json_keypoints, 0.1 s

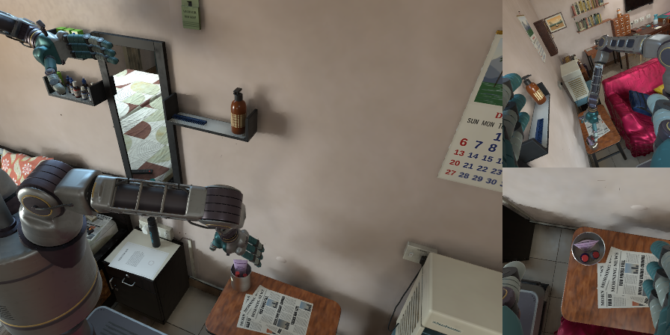R 567 -514 828, 39 5 -92, 16 -99 2, 202, tips 0 -120 232, 37 117 235, 0 117 235, -37 116 235. L 469 43 1675, -17 -96 -25, -92 24 -31, 202, tips 0 120 232, 37 -117 234, 0 -117 234, -37 -117 234. Camera -446 -1001 2143, 75 31 -59, 39 -92 1
{"right": {"points": [520.8, -520.5, 938.2, 549.4, -405.1, 826.2, 585.5, -623.8, 829.5], "thumb": [0.0, -119.9, 232.1], "index": [36.8, 116.6, 234.7], "middle": [0.0, 117.0, 234.7], "ring": [-36.8, 116.5, 234.7]}, "left": {"points": [488.8, 157.7, 1704.5, 367.1, 69.7, 1640.2, 570.9, 16.6, 1709.6], "thumb": [0.0, 119.6, 231.8], "index": [36.8, -116.9, 234.5], "middle": [0.0, -116.9, 234.5], "ring": [-36.8, -116.9, 234.5]}}

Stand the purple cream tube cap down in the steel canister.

{"done": true}
